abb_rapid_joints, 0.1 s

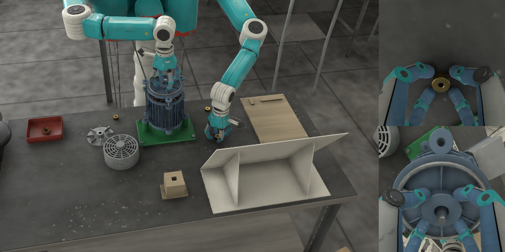R joints 90 18 -70 76 89 -93 -30, 461 17 239, 0 0 -100, -26 97 0, 45, tips 0 -28 123, 28 0 123, 0 30 123, -30 0 123. L joints 63 34 -75 65 -104 72 45, 536 210 13, 0 -1 -100, 100 2 0, 31, tips 0 22 124, 22 0 123, 0 -22 123, -22 0 123. Torso joints 466. Base. Camera 1606 -150 1118, -71 16 -69, 19 98 4
T_ROB_R: MoveAbsJ [90.2,18.4,-70.1,76.0,89.0,-92.5,-30.3], vmax, fine, tool0;
T_ROB_R: g_MoveTo 44.6;
T_ROB_R: Set_thumb [0.0,-28.3,123.0];
T_ROB_R: Set_index [27.9,0.0,122.6];
T_ROB_R: Set_middle [0.0,29.7,122.8];
T_ROB_R: Set_ring [-30.0,0.0,123.1];
T_ROB_L: MoveAbsJ [63.4,33.9,-75.0,64.5,-103.7,71.8,44.6], vmax, fine, tool0;
T_ROB_L: g_MoveTo 30.5;
T_ROB_L: Set_thumb [0.0,21.9,123.6];
T_ROB_L: Set_index [21.9,0.0,123.3];
T_ROB_L: Set_middle [0.0,-22.1,123.2];
T_ROB_L: Set_ring [-22.1,0.0,123.2];
Set_torso [465.7];
Set_base [0.0,0.0,0.0];

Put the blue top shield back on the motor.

T_ROB_R: MoveAbsJ [90.2,18.5,-71.5,76.1,89.4,-91.2,-30.3], vmax, fine, tool0;
T_ROB_R: g_MoveTo 29.8;
T_ROB_R: Set_thumb [0.0,-17.0,119.0];
T_ROB_R: Set_index [11.9,1.0,116.6];
T_ROB_R: Set_middle [-2.0,12.7,116.8];
T_ROB_R: Set_ring [-12.2,0.0,117.1];
T_ROB_L: MoveAbsJ [63.2,33.8,-75.0,64.3,-103.8,71.6,44.6], vmax, fine, tool0;
T_ROB_L: g_MoveTo 31.1;
T_ROB_L: Set_thumb [0.0,21.9,123.7];
T_ROB_L: Set_index [22.1,0.0,123.5];
T_ROB_L: Set_middle [0.0,-22.3,123.6];
T_ROB_L: Set_ring [-22.7,0.0,123.6];
Set_torso [467.1];
